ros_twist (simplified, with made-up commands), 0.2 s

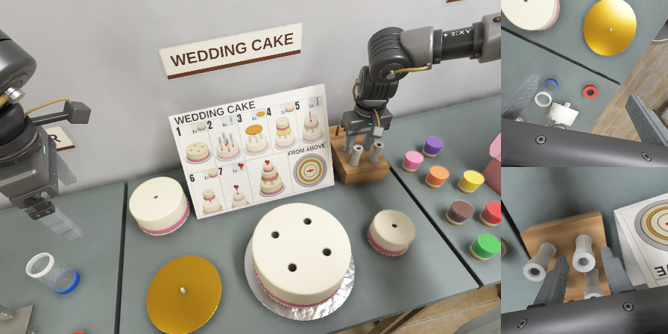R 545 -369 121, 0 0 -100, 37 93 0, 41. L 568 280 353, 0 0 -100, -100 7 0, 110. Base. Camera 189 139 704, 60 -29 -75, -51 -86 -8

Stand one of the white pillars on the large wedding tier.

right_twist: {linear: {x: -0.003, y: -0.002, z: -0.030}, angular: {x: 0.00, y: 0.00, z: 0.00}}
right_gripper: {position: 0.041}
left_twist: {linear: {x: 0.000, y: 0.000, z: 0.000}, angular: {x: 0.00, y: 0.00, z: 0.00}}
left_gripper: {position: 0.110}
cmd_vel: {linear: {x: 0.000, y: 0.000}, angular: {z: 0.00}}
